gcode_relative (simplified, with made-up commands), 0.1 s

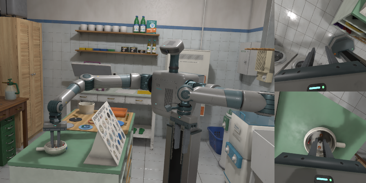R 740 -296 21, 0 0 -100, 89 -46 0, 21. L 437 394 200, 0 0 -100, -17 -99 0, 44. Base. Camera 1272 1003 640, -66 -73 -18, -75 66 5

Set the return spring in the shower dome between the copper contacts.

T1 G91 G1 X-0.1 Y-0.2 Z0.4 A-0.2 B0.1 C0.0 S25.6
